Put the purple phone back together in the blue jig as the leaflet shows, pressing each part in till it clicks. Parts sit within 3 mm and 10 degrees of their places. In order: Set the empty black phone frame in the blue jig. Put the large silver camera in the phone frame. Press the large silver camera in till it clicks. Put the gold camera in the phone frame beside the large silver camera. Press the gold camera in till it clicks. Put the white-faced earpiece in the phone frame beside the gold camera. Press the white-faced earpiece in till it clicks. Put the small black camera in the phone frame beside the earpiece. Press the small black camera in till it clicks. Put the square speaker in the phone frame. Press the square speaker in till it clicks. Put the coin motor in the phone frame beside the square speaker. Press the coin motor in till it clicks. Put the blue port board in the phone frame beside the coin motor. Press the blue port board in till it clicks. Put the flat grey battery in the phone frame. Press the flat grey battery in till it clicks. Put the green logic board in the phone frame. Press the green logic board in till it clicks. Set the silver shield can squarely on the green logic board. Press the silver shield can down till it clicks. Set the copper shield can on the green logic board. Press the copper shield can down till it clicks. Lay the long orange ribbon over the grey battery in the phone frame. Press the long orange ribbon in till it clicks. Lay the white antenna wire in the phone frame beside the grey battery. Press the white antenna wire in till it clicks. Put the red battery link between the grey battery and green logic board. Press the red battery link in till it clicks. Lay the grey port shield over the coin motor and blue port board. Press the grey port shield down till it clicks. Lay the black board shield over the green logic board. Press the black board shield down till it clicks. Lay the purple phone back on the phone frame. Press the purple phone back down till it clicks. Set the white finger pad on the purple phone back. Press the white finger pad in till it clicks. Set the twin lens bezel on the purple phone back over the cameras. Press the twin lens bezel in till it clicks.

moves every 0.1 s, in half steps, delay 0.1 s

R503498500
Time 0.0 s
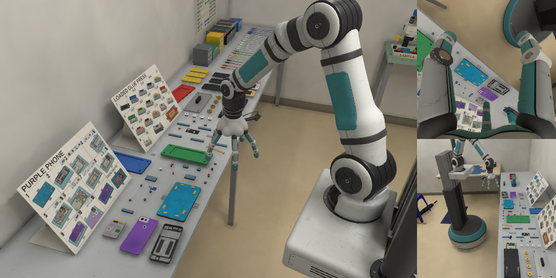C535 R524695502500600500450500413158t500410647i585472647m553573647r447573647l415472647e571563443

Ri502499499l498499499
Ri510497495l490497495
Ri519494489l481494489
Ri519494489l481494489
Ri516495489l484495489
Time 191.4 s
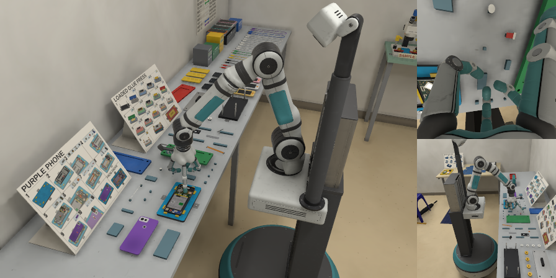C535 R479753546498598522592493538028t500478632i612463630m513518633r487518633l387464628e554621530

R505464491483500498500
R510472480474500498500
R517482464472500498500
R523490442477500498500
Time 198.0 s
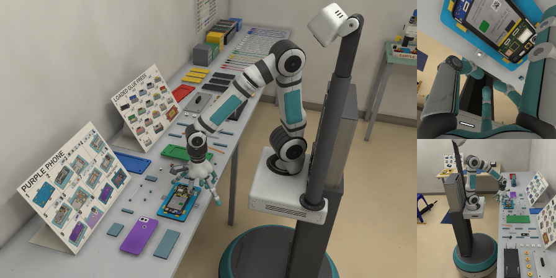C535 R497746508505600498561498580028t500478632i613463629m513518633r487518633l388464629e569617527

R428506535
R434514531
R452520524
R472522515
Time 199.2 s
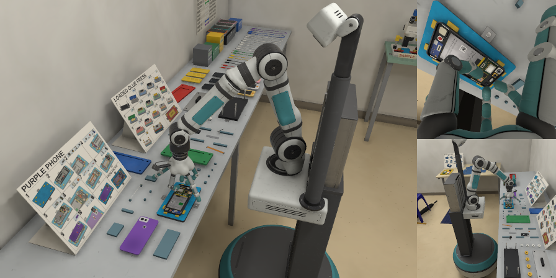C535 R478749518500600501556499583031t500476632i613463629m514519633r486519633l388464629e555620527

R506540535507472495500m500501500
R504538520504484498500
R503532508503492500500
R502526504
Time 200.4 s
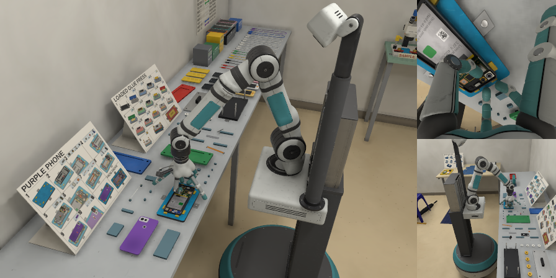C535 R479757525502600505537495593034t500474634i613463629m514520633r485520633l388464629e550623527

Rt500502498
Rt500502497
R502494504500502500500t500505497m499498499r501498500
R501480517497508500500t500506498m497495499r503496500
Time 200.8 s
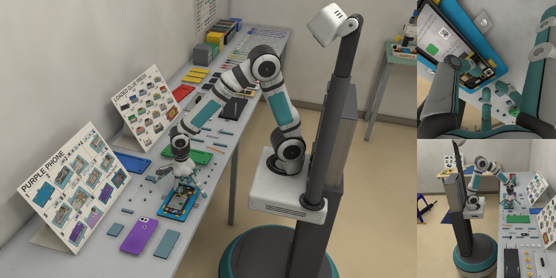C535 R479756525502600506537494593035t500474634i613463629m515521633r485520633l388464629e550622527

R500466535496516502500
R500466568494530503500t500502499m499498499r501499499
R500472598494544503500t500505496i498501502m497496497r503496496l504501503
R499482620497552503500t500500499i500501500m499500500r501499500l500499500
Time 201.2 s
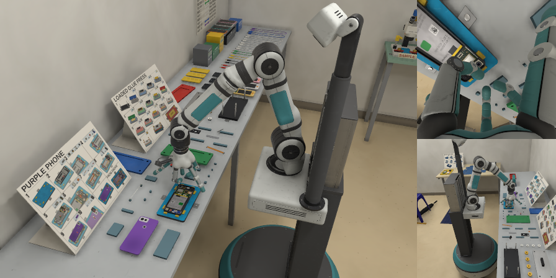C535 R479751533502600503549497587025t500480632i613463629m512517632r488517633l388464629e554621530

R499488629497556503500t500504498i498501502m497496498r503496498l502500502
R499494632499560501500t500507496i496501503m495494496r505494496l505502504
R499498632501560501500t500510494i494502505m494492494r506491494l506502505
R498498633503560500500t500497503i502499498m502502502r498503502l498500498
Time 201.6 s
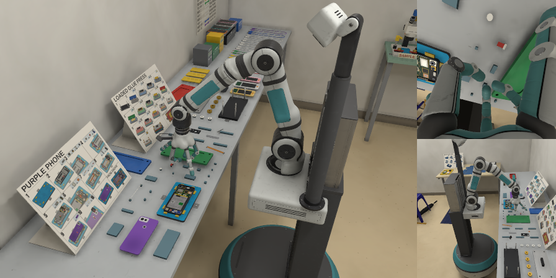C535 R477748560500600499581500559017t500484629i611464631m510514630r490513630l390464631e554621538

R498498633503560500500l494498495
R498500633503560500500m504506505
R499502632501558499500
R499506632500558500500
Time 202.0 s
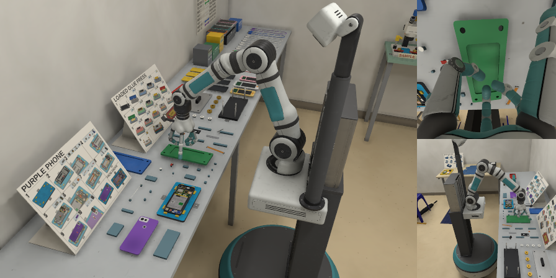C535 R476748589500600500598500518020t500482632i612464630m511515631r489515631l388463629e548625548

R499512629501558501500r500500501
R500518616503552500500
R499524596503544500500
R499530567503530500500
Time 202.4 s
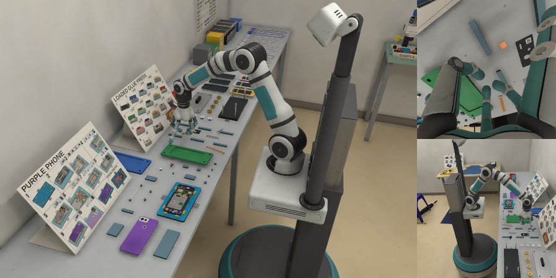C535 R476750616500600499597500475023t500481632i613463629m511516632r489516633l387463629e542633562

R499532537503516500500
R501518514501506501500
R501504501501502501500
hold
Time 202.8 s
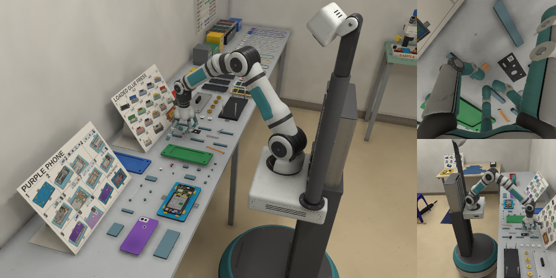C535 R475756626500600500592500461022t500481632i613463629m511516632r489516633l387463629e539638569

hold
hold
hold
R500498497
hold
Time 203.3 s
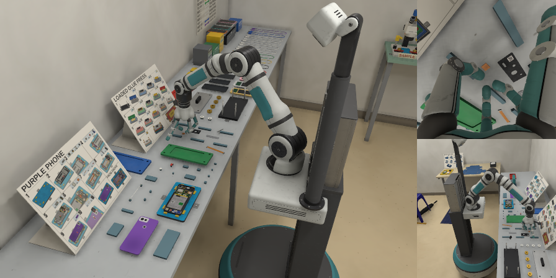C535 R475756626500600500592500460022t500481632i613463629m511516632r489516633l387463629e539638569

hold
hold
R495512509500498500500
R491524519
R494528516500498500500
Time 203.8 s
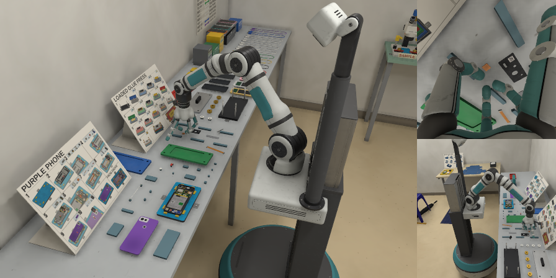C535 R474757627500600500592500461022t500481632i613463629m511516632r489516633l387463629e538639569

R498522509
R500512503
R500504500500500500500
R501500499
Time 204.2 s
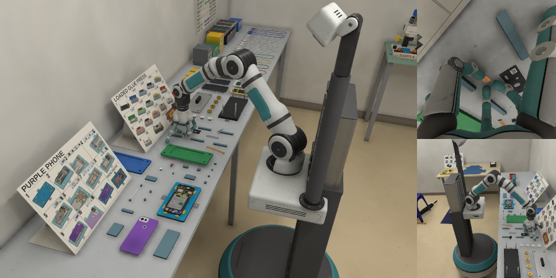C535 R473762629500600500592500462022t500481632i613463629m511516632r489516633l387463629e535642572

hold
Rt500501500m499499500r501498500
Rt500505500m497496500r503496500
hold
Rt500505500m497496500r503496500
Rt500505500m497496500r503496500
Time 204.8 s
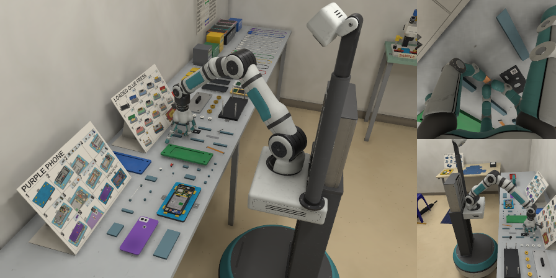C535 R473762629500600500592500462015t500485632i613463629m509513633r491513633l387463629e535642572

Rt500505500m497496500r503496500
Rt500501499m500499499r500499499
Rt500502497i497501503m499498497r501498497l502501502
Ri495502504l504501504
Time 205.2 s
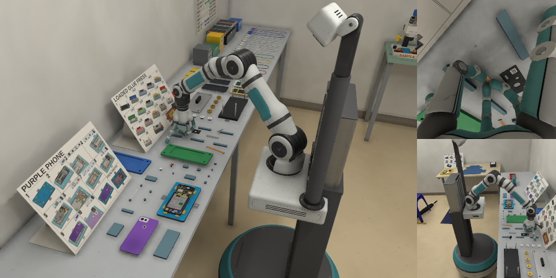C535 R473762629500600500592500462011t500487634i613463629m508512634r492511634l387463629e535642572

Rt500502498i495502505m499498498r501498498l505502504
Rl504501504
Ri495502504
Ri498501502l501500501
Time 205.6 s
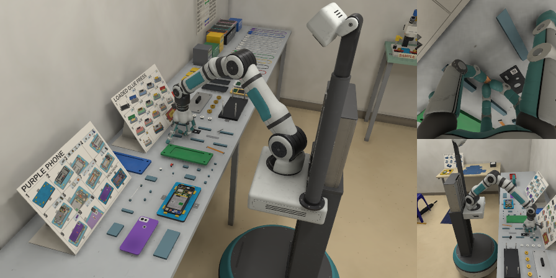C535 R473762629500600500592500462012t500487632i609465633m508512632r492511632l392465634e535642572

R503498500
R501492499i497501502
R501482496i498500501l502501502
R502464483500494500500
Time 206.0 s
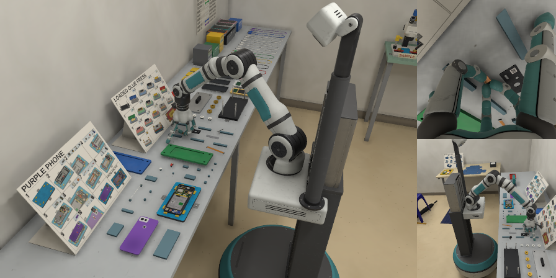C535 R473761629500600500592500462012t500487632i606466635m508512632r492511632l392465634e536642572

R504450463500484500500i497501502
R507448430500472500500
R508454402500460500500
R509464384500454500500
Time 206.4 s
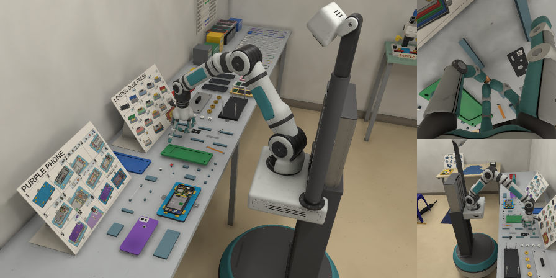C535 R474752618500600500597500477012t500487632i603467637m508512632r492511632l393465635e540635565

R508476378500450500500
R510486376499448499500
R511492375499448499500
R510496374497450500500
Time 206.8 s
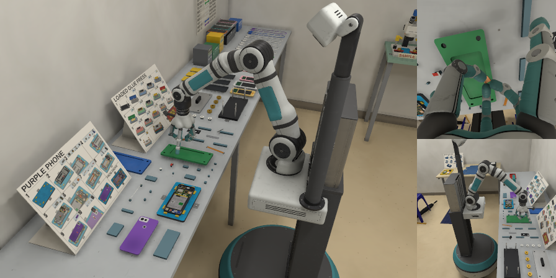C535 R476747591500600501599499515012t500487632i603467637m508512632r492511632l393465635e547626551

R510498374497450500500
R510498374497448500500
R511498375499448499500
R511500375499448499500
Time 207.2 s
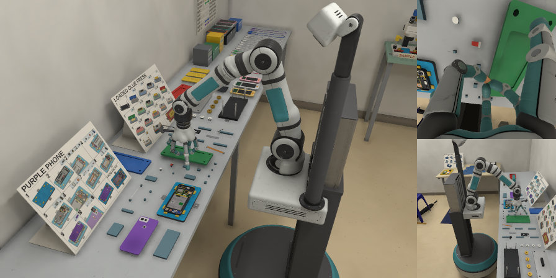C535 R479747563500600501586499552012t500487632i603467638m508512632r492511632l393465635e554621540

R508502375497448500500
R508504375499450501500
R510508376499450501500
R509512389497456500500
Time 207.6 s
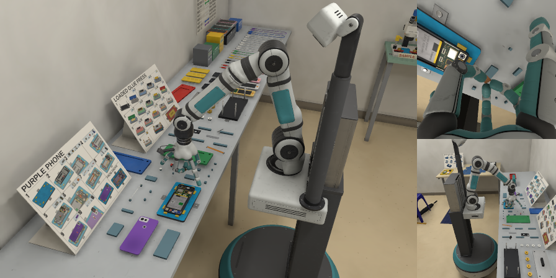C535 R481748536500600502560499580012t500487632i603467638m508512632r492511632l393465635e558620532

R506518411497464500500
R504526439497474500500
R504526466497484500500
R502516486
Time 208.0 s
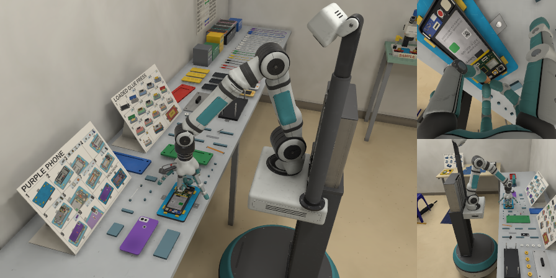C535 R482753518500600501538499592012t500487632i603467638m508512632r492511632l393465635e557620527

Ri499500501r502499499
hold
hold
hold
